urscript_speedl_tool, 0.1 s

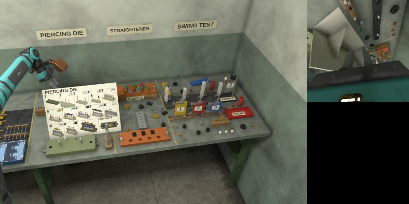R -551 1071 1327, 46 89 -3, 7 0 100, 26. Base. Camera 1300, 2 67 75, 100 -3 0

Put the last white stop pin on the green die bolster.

speedl(in_tool([0.112, 0.008, 0.207, 0.10, -0.01, 0.08]), a=5)
rq_move(195)
set_base([0.000, 0.000, 0.00])
